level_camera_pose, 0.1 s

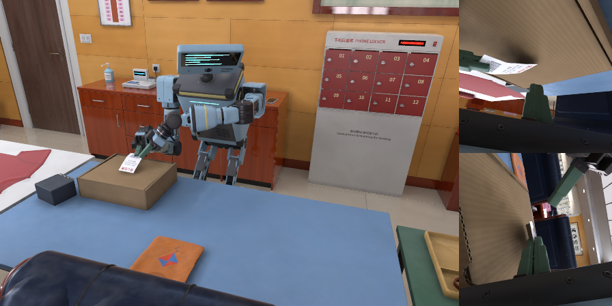R -424 637 1380, 2 14 -99, -2 -99 -15, 0. L -373 596 1290, -67 72 -19, 27 -1 -96, 0. Base. Camera 1536, 0 41 91, 100 -1 0
R394659595502514401498401485000 L407649572433572481527499404000 B500500500

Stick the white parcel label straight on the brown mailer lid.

R394661596502515401498401485000 L403650573431571485520499402000
